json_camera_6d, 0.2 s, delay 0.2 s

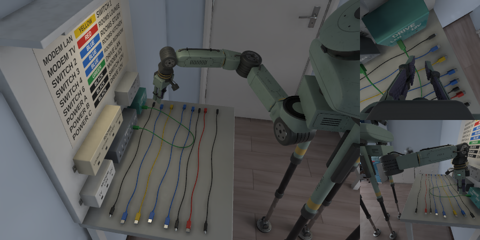R -100 -113 1278, -21 61 77, 63 -52 58, 24. Base. Camera 894, 0 -75 -67
{"arm": {"position": [-0.100, -0.113, 1.278], "rotation": [-0.748, -0.605, 0.275, 0.631, -0.517, 0.579], "gripper": 0.024}, "base": [0.000, 0.000, 0.000]}

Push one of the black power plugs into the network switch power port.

{"arm": {"position": [-0.100, -0.131, 1.301], "rotation": [-0.527, -0.737, 0.423, 0.837, -0.362, 0.411], "gripper": 0.024}, "base": [0.000, 0.000, 0.000]}
